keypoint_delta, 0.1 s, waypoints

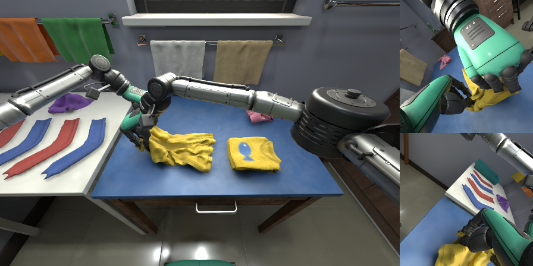R -187 355 299, 0 100 -1, -100 0 4, 0, tips 14 36 125, 21 50 125, 4 52 126, -12 47 122, -27 49 110. L -188 358 414, 2 100 -1, -100 2 -5, 0, tips 17 -47 124, 23 -62 126, 2 -49 125, -12 -48 122, -28 -50 109. Base. Head 0 33. Camera 1217, 0 71 70, 100 0 0

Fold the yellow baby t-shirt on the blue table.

R492510499496500501496500502t506540479i497478489m501489494r500501500l500500500 L490509500500501500500501500t503467480i497523491m503509495r500499500l500499500 B500499500 E499500
